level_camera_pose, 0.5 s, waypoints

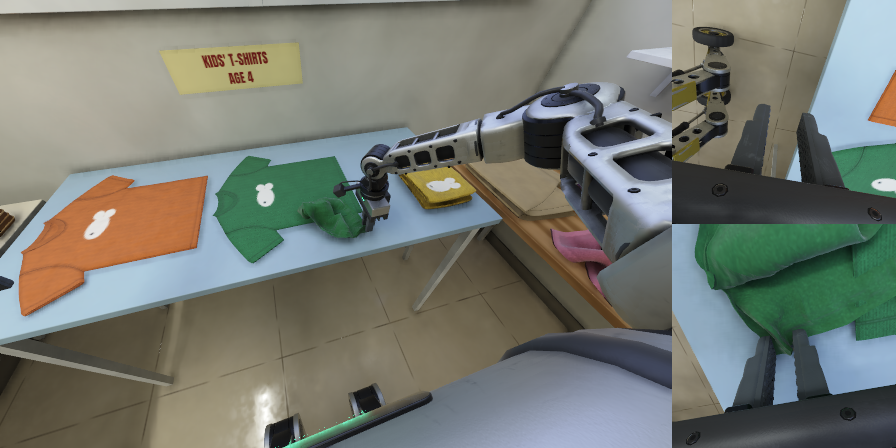R 91 488 426, 0 100 0, -29 0 96, 17. L -424 260 112, 8 100 2, -26 0 96, 25. Base. Head -17 49. Camera 502, 0 75 66, 100 0 0
R523622357500600500471500596017 L394565278508600502474500596025 B500500500 E500500

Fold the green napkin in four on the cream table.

R523623357500600500471500596010
